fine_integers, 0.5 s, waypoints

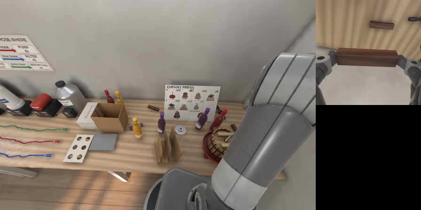R 554 -259 286, 11 -19 -98, 90 44 1, 103, tips 0 -67 176, 30 98 175, 0 60 178, -30 98 175. Base. Camera 13 182 840, 61 21 -76, 32 -95 0
55416,-25925,28552,15663,24950,-1554,10329,0,-6664,17552,3034,9811,17543,0,5995,17804,-3035,9793,17549,0,0,0

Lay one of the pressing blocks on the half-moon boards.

46191,-18271,28438,17182,24206,-1788,8830,0,-4169,17497,3034,9803,17550,0,2268,17319,-3034,9785,17555,11,1,-6
